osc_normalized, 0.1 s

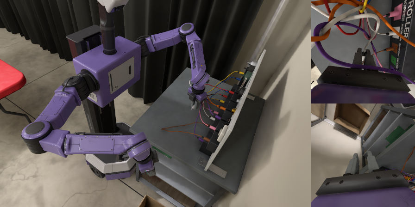R 543 -296 931, 20 21 -96, -72 70 0, 27. L 519 172 906, 8 10 -99, 95 -30 4, 12. Base. Camera 702 -604 1674, -35 60 -72, 82 57 8

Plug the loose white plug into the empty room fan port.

[0.000, 0.000, 0.000, 0.000, 0.000, 0.000, 0.42, -0.034, -0.018, 0.012, -0.004, 0.009, 0.021, 0.99, 0.000, 0.000, 0.000]
